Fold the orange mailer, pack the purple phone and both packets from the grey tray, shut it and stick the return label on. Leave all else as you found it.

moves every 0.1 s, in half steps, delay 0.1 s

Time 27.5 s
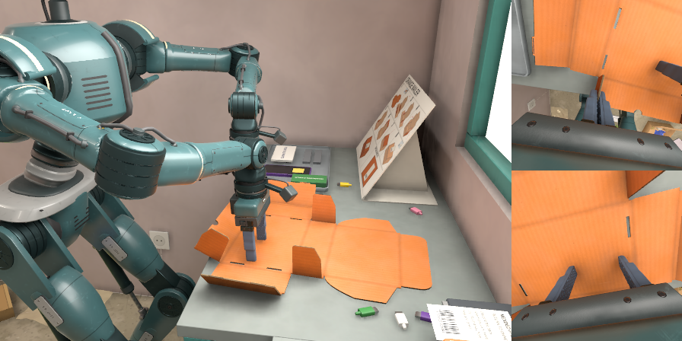C522 R498629456506600498474500403076e455556396 L492615499495600503474502403003e491546571

L553528482504496525500
L546538485504494525504
L537546488504494525500
L520550490502496514500e501522468
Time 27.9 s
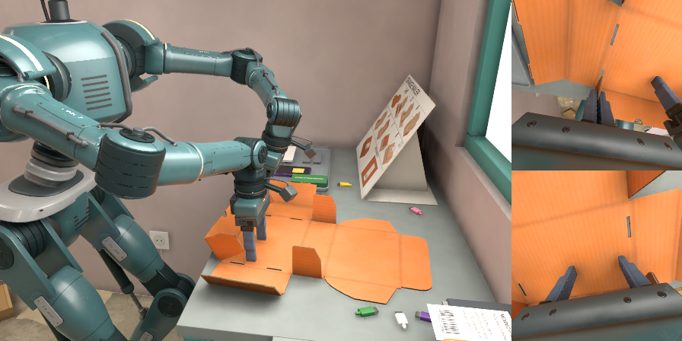C522 R498629456506600498474500403076e455556396 L502617496473596508474501403004e493549562

L505550494
L492542497
L487534498500496500529
L487526500500498503500
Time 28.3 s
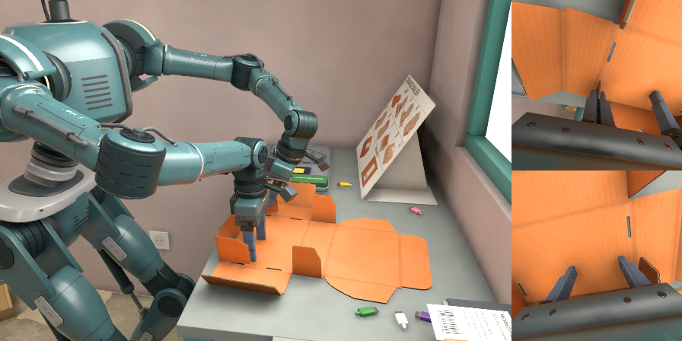C522 R498629456506600498475500403076e455556396 L506622495468594508475500403003e493551557

hold
L503500500
hold
hold
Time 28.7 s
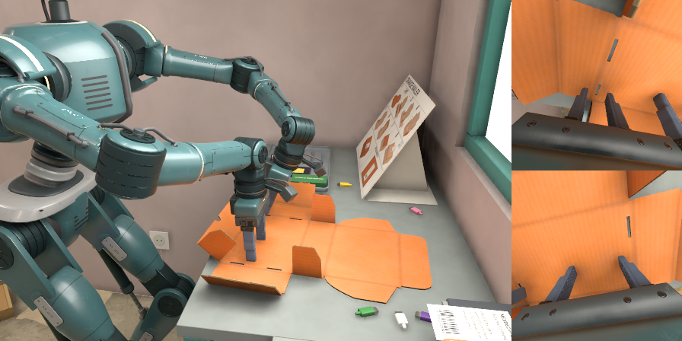C522 R498629456506600498475500403076e455556396 L504625495467594508476500403033e493553557

L508500499500500497500
L540494493498500489500
L576484485494500481500
L592480481494500478500
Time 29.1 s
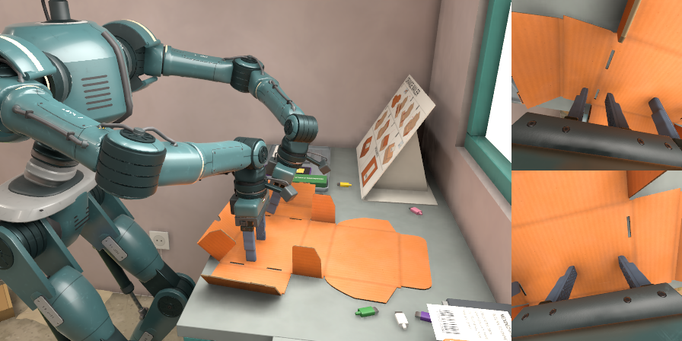C522 R498629456506600498475500403076e455556396 L510624494472596507476500403033e493552556

L592480481495500476500
L592480481495500474500e505480474
L590480480494500475494e504480471
L564490481496500485500
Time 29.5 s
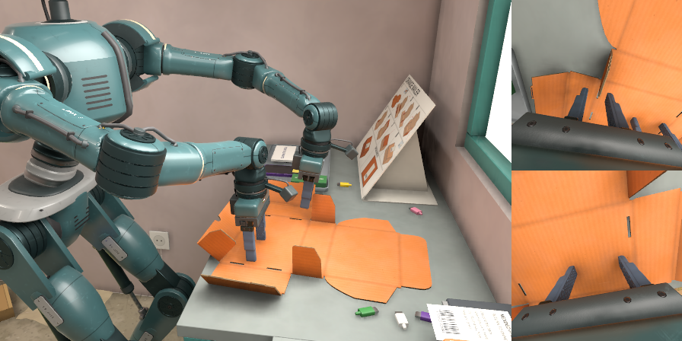C522 R498629456506600498475500403076e455556396 L530619490491600502476500403033e494549550

L538498483499500494494
L517502490500500500494
L505502496500500500494
L501504498500500500494
